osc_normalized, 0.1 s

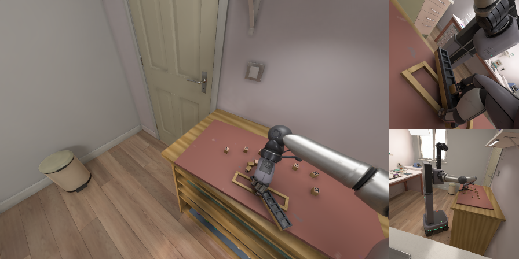R 381 -239 891, 0 0 -100, -83 56 0, 28, tips 13 11 104, 13 67 105, 5 37 63, -8 34 55. Base. Head 0 40. Camera 136 -2 1374, 76 0 -64, 0 -100 0

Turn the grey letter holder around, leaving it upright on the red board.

[0.000, 0.000, 0.000, 0.000, 0.000, 0.000, 0.36, -0.004, 0.006, 0.000, 0.000, 0.000, 0.000, 0.000, 0.000, 0.000, 0.000, 0.000, 0.000, 0.000, 0.000, 0.000, 0.000, 0.000]
